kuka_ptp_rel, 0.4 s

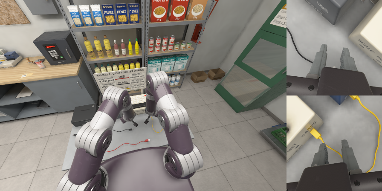R joints -8 51 7 122 44 -28 1, 449 -208 109, 37 -27 -89, -59 -81 1, 30. L joints -32 54 11 106 76 -26 -15, 464 48 97, 43 24 -87, 51 -86 2, 30. Torso joints 864. Base. Camera 19 -18 878, 64 -14 -75, -22 -98 0

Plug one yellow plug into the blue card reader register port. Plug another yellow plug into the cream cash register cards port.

R: PTP_REL {A1 -12.01, A2 3.28, A3 -5.14, A4 -1.95, A5 32.45, A6 1.16, A7 -7.80}
L: PTP_REL {A1 12.60, A2 -4.42, A3 5.76, A4 3.17, A5 -10.26, A6 -1.07, A7 10.20}
